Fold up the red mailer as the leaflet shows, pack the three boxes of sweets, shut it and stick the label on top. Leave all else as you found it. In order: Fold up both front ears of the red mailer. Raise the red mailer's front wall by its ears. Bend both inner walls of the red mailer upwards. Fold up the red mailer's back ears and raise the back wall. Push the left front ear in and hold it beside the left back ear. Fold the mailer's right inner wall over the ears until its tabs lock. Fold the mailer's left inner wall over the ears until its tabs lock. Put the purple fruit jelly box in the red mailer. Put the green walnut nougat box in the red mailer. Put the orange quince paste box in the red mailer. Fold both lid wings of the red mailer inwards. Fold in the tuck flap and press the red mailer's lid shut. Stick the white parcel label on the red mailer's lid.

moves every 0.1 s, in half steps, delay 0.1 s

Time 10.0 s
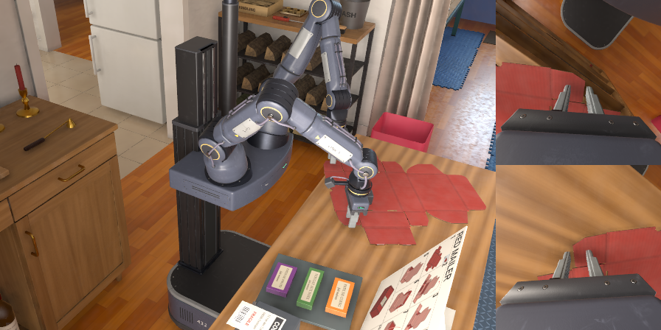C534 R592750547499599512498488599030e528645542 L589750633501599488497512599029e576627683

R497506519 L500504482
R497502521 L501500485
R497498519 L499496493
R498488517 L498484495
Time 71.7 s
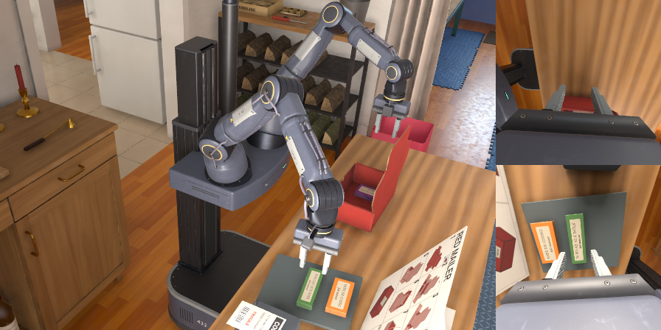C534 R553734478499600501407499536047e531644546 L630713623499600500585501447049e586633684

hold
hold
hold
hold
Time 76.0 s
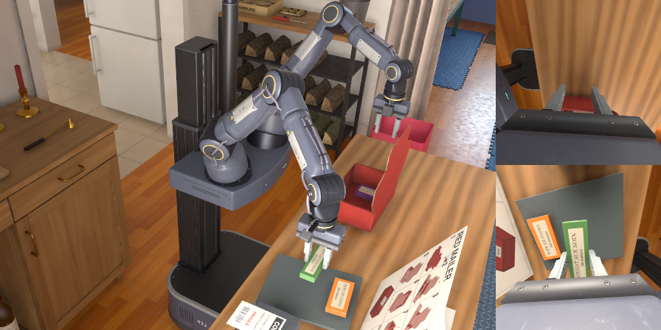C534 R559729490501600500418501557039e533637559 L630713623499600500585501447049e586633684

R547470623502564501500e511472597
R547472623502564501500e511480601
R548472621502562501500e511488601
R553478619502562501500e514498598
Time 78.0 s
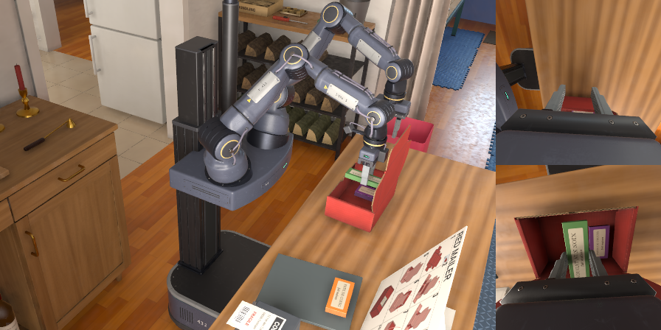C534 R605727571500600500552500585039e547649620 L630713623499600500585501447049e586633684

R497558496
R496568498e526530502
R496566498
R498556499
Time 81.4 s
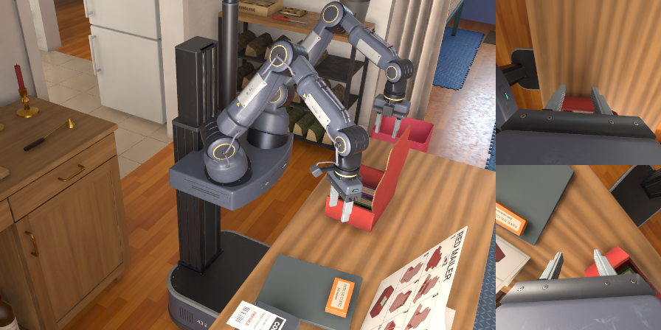C534 R574722516500600500457500590060e538635576 L630713623499600500585501447049e586633684

R492518371500438500500e515546392
R494518372498438499500e512554394
R494518377498440499500e505562398
R492520385498442499500e502568401
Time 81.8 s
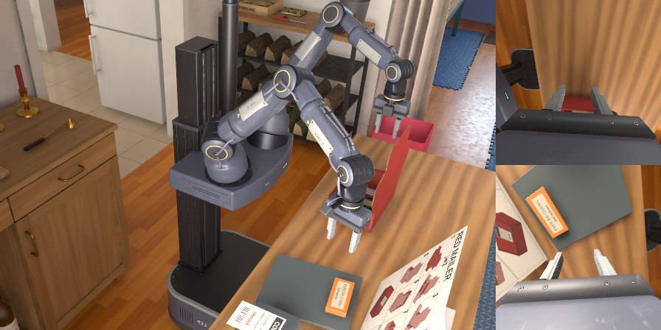C534 R573726488499600500421499562060e540646553 L630713623499600500585501447049e586633684

R494522403499448497500e499566415
R498530437499468497500
R499538466500488500500
R501526489
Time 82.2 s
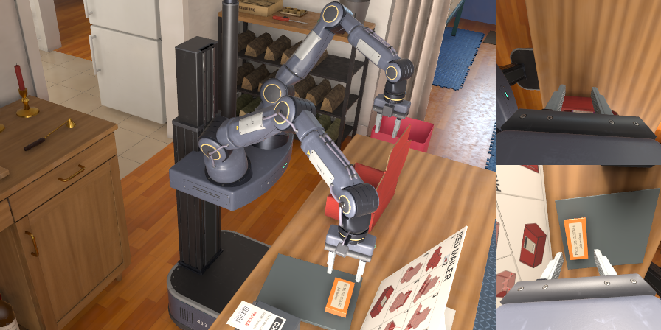C534 R572732470500600500406500535060e540658539 L630713623499600500585501447049e586632684

R500508500498500499500
hold
hold
hold
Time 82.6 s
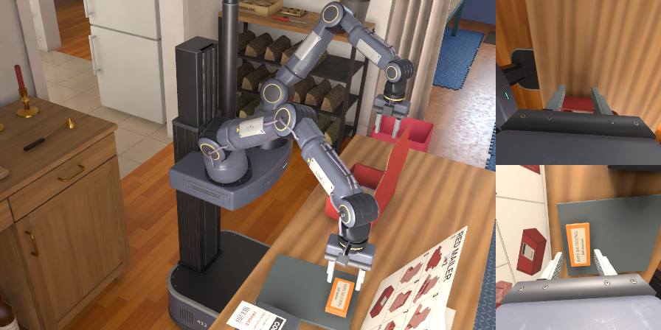C534 R572734469500600500406500535060e540658539 L630713623499600500585501447049e586632684

hold
hold
R500498504
hold
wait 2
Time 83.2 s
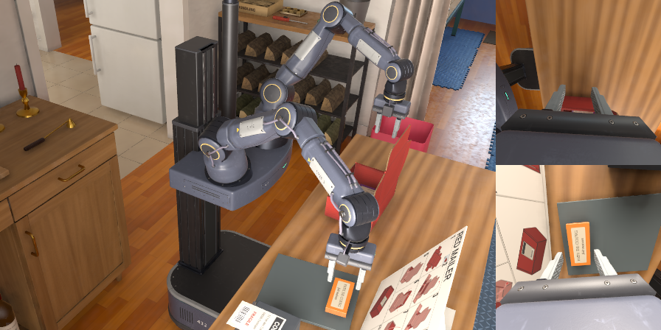C534 R572734470500600500406500535060e540658539 L630713623499600500585501447049e586632684

R496518503
R496538505
R498548504
R498546504500502500500
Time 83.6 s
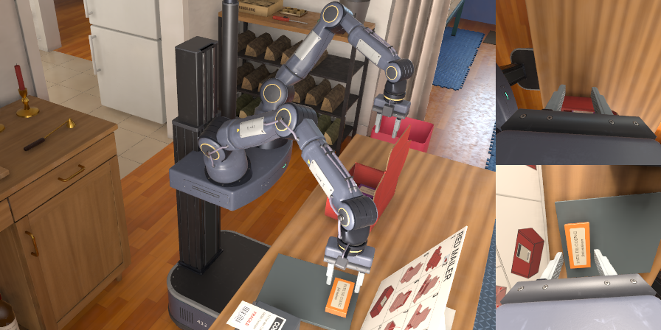C534 R572740470500600500406500535060e541659539 L630713623499600500585501447049e586633684

R498540504
R499530502
R497514501
hold
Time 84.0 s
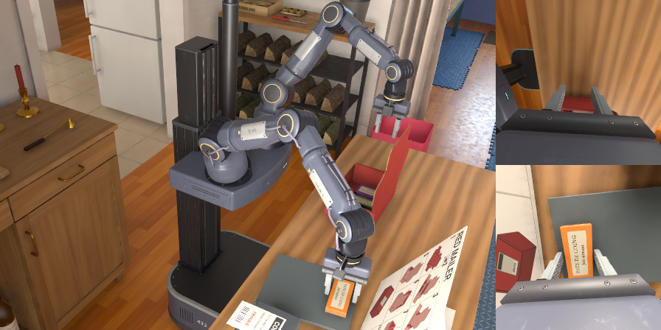C534 R572748470500600500407500536060e542662538 L630713623499600500585501447049e586632684

hold
R499498502500500500497
R499498502
hold
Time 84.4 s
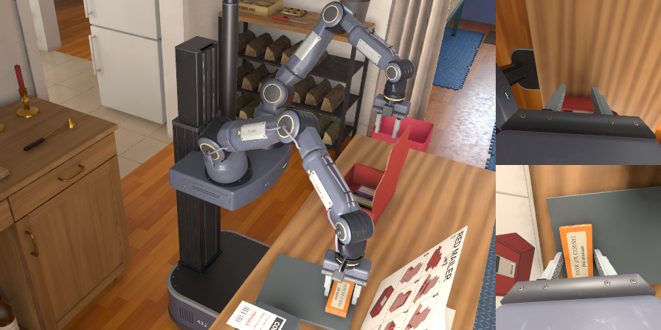C534 R572748470500600500407500536057e542662538 L630713623499600500585501447049e586632684

R497498501500500500497
hold
R499498502500500500497
hold
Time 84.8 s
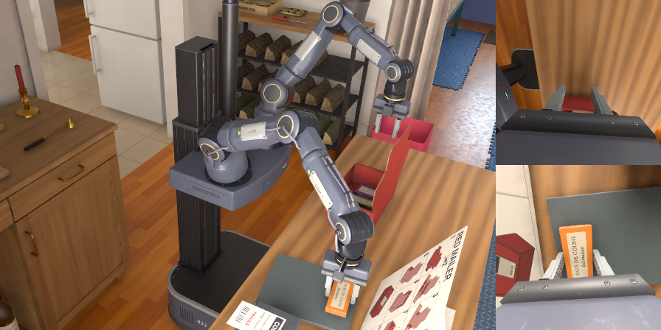C534 R572748470500600500407500536052e542662538 L630713623499600500585501447049e586632684

R499498502500500500497
hold
R499498502500500500497
R499498502500500500497
R499498502501500498497
hold
R497498501500500500497
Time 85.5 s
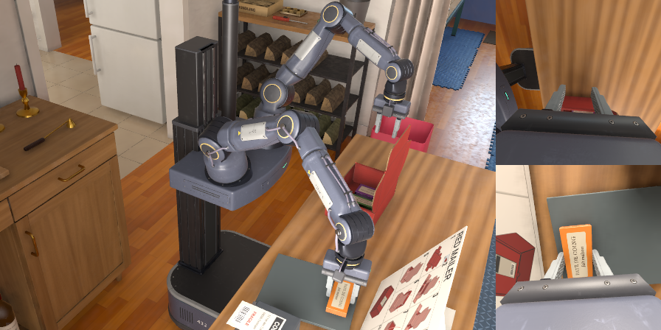C534 R572748470500600500407500536051e542662537 L630713623499600500585501447049e586632684

hold
R499494502
R499470502
R499442506e496480513
R499424524498508499500e497460530
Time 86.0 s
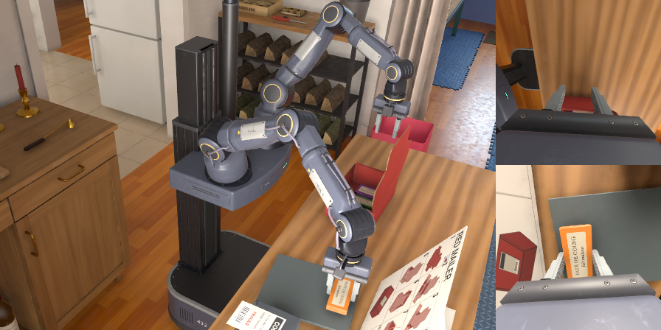C534 R572742471500600500407500536051e541660539 L630713623499600500585501447049e586633684

R501420547500518500500e495446547
R503436580500536500500e498434568
R504460605500550500500e500434587
R505470618500556500500e497438597
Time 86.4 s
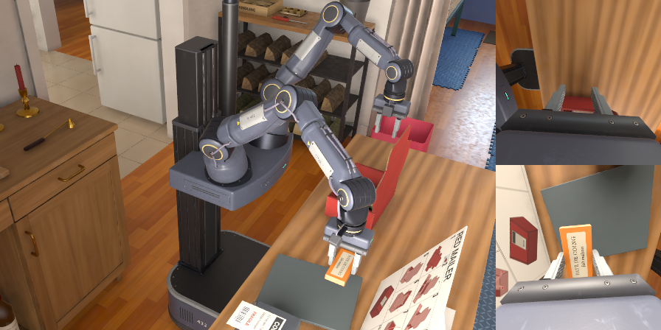C534 R573729486500600500418500557051e540646553 L630713623499600500585501447049e586632684

R504472624500558500500e494446599
R506472625502558501500e491454600
R506474621502556501500e491464596
R511476623502558501500e491472600
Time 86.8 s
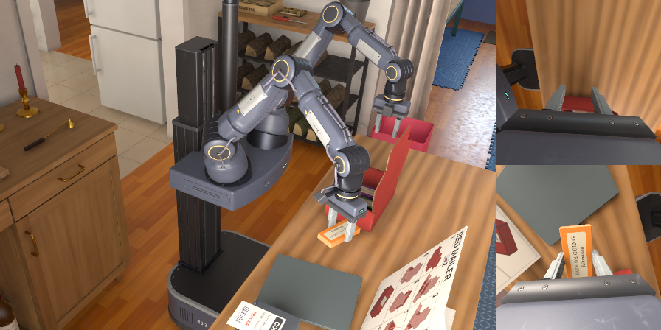C534 R574724512500600500449500586051e538635575 L630713623499600500585501447049e586633684

R519480621500560500500e494484599
R530490606501560503500e508500588
R542498596502562501500e523516580
R554508584502564501500
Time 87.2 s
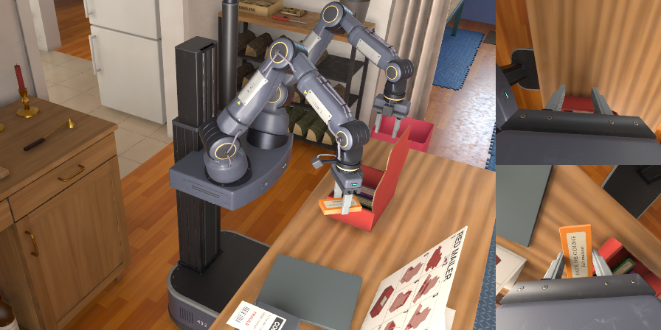C534 R581721535500600500492500600051e538634595 L630713623499600500585501447049e586632684

R562514579500564500500
R562514573500562500500
R558512568500556500500e533542552
R548512557501546498500e526538542
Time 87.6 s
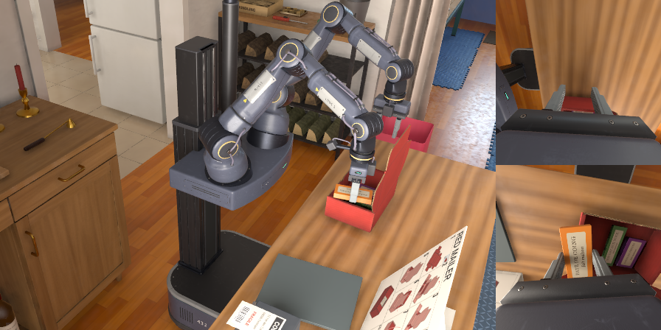C534 R594725551500600500537501593051e545642608 L630713623499600500585501447049e586632684

R534508544501536498500e519530529
R518504522503522499500
hold
R498498499500500500500
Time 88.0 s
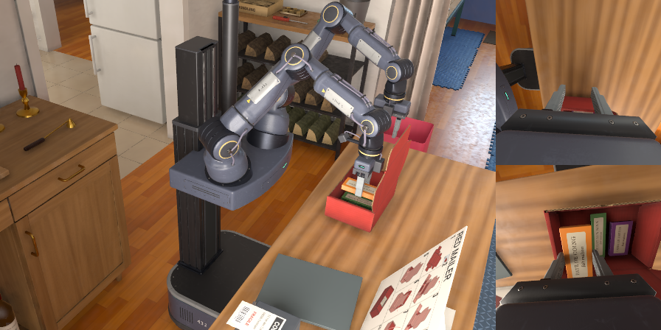C534 R599726557500600501553500585051e548646612 L630713623499600500585501447049e586633684

hold
R496502498
R498520495
R499540493
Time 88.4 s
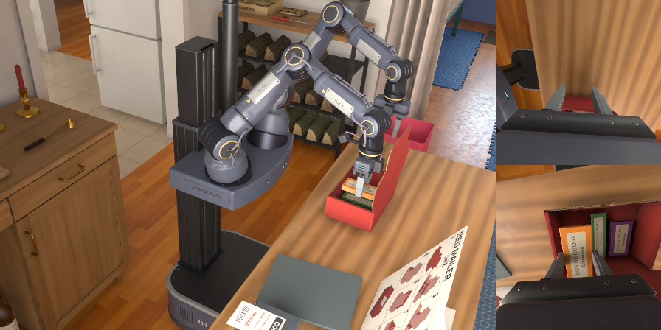C534 R599728557500600500552500585051e548647612 L630713623499600500585501447049e586633684

R498558495
R498566499498500499500
R497566501e523530502
R497556501e522528500
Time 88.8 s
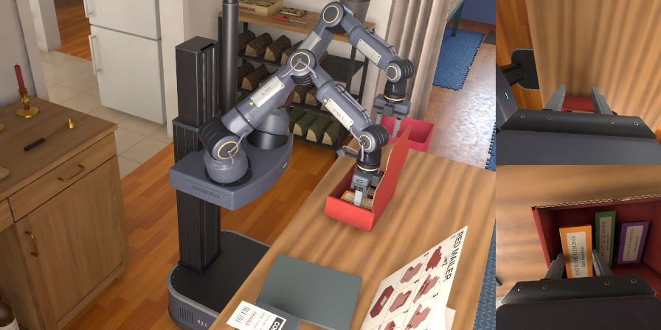C534 R599741557500600499552501585051e553651612 L630713623499600500585501447049e586633684

R498544499e520522496
R498532499500500500505e513516495
R496518498e508510497
hold
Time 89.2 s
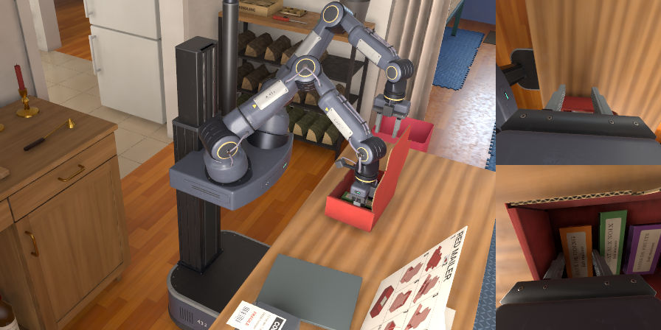C534 R599749557500600499552501585051e555655611 L630713623499600500585501447049e586633684

R498498499
hold
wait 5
R496498498
hold
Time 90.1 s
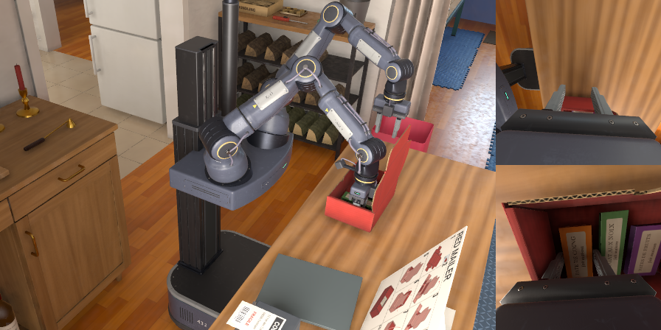C534 R599749556500600499552501585056e555655611 L630713623499600500585501447049e586632684

hold
hold
R498470499 L499492493
R498436499 L503486486500500500497
R496406498e469464505 L504482482
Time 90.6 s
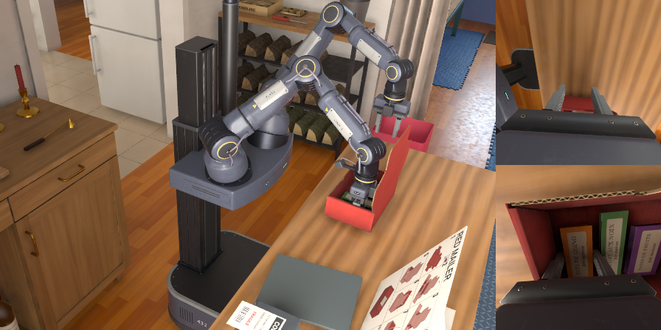C534 R599745556500600499552501585056e553652611 L630712622499600500585501447049e586633683

R491394496500496500496e466462501 L505480480
R482398487500478500500e462456490 L505476476
R472418475500458500491e465454476 L506476474
R464440469500444500500e465456467 L508474470501500498495
